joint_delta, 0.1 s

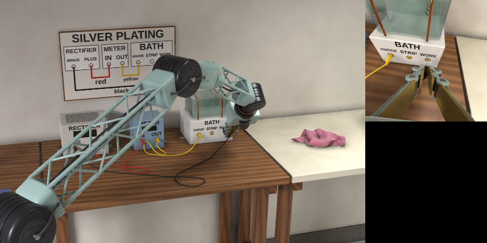R joints 25 63 55 -126 -47 -88, 1179 -316 67, 62 37 -70, 50 -86 -1, 10. Torso joints 23. Base. Camera -991 -697 948, 90 25 -35, 26 -97 0

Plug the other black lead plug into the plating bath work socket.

R499499506510509491490
